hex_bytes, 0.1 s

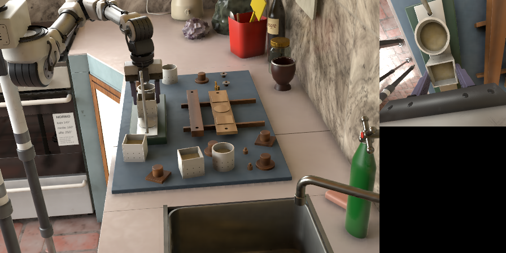R -170 678 1442, -1 100 0, 100 1 6, 57. Base. Camera 767, -3 48 88, 100 6 0

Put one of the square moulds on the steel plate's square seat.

800800800800800800635800800800
